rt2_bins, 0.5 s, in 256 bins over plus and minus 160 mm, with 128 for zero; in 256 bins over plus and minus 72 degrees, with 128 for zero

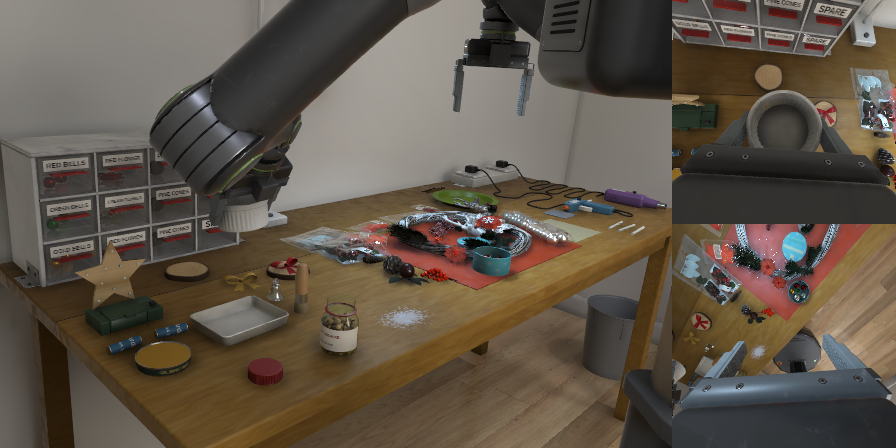R 595 80 345, 0 0 -100, 0 -100 0, 110. L 428 519 160, 50 31 -81, 64 -76 10, 89. Camera -552 352 440, 96 0 -29, 2 -100 6

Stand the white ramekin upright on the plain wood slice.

0 128 128 128 128 128 128 0 186 202 114 140 127 131 72
